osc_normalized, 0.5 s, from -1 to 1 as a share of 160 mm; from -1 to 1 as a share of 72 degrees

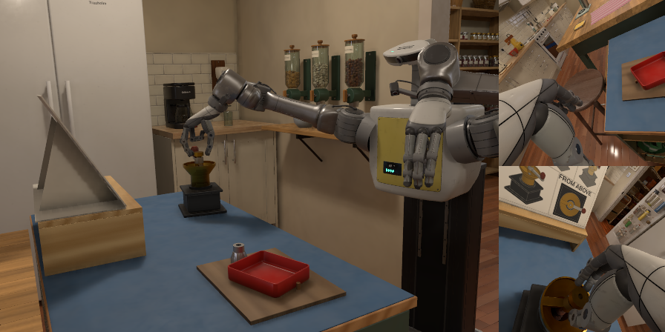R 595 -442 192, 0 0 -100, 66 -75 0, 37, tips 14 24 134, 25 78 136, 7 77 135, -11 43 71. L 559 272 212, 0 0 -100, -94 -35 0, 104, tips 9 10 133, 25 -112 135, 6 -113 135, -11 -113 131. Base. Camera 1326 688 390, -63 -76 -18, -77 64 -4

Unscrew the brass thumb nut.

[0.000, 0.000, 0.000, 0.000, 0.000, 0.000, 0.78, 0.009, 0.060, -0.005, -0.003, -0.060, -0.005, 0.001, -0.056, -0.004, 0.000, 0.000, 0.000, 0.000, 0.000, 0.000, 0.000, 0.000, 0.000, -1.00, 0.000, 0.000, 0.000, 0.000, 0.000, 0.000, 0.000, 0.000, 0.000, 0.000, 0.000, 0.000, 0.000, 0.000, 0.000]
